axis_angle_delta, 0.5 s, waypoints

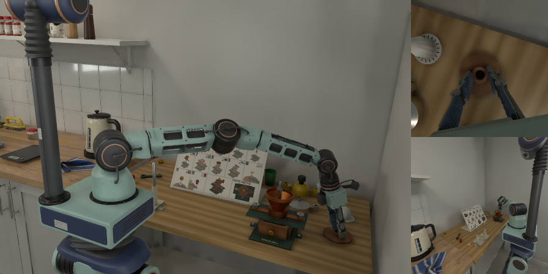R 461 -655 35, 19 -25 -95, -82 -58 -1, 36. Base. Camera -745 -656 706, 87 39 -29, 42 -91 3

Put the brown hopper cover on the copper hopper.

position: -0.4 1.4 7.7; rotation: 0.70 0.63 0.34 2.9; gripper: 0.0
base: 0.0 0.0 0.0
